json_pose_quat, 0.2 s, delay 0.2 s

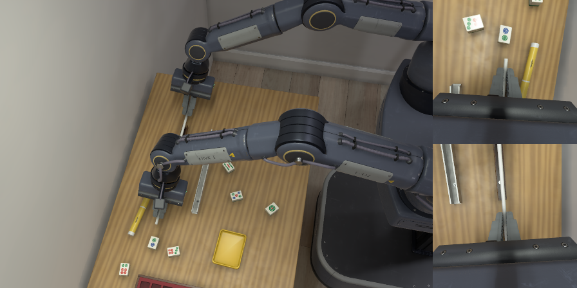R 700 -10 840, 15 34 -93, 99 0 16, 6. L 702 301 840, 15 34 -93, 99 -1 16, 6. Camera 422 675 2019, 13 -45 -89, -98 -20 -4
{"right": {"position": [0.700, -0.010, 0.840], "rotation": [0.064, -0.685, -0.704, -0.178], "gripper": 0.006}, "left": {"position": [0.702, 0.301, 0.840], "rotation": [0.064, -0.686, -0.702, -0.178], "gripper": 0.006}}

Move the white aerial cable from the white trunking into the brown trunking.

{"right": {"position": [0.699, -0.009, 0.830], "rotation": [0.063, -0.685, -0.704, -0.177], "gripper": 0.000}, "left": {"position": [0.702, 0.303, 0.831], "rotation": [0.065, -0.686, -0.702, -0.178], "gripper": 0.000}}
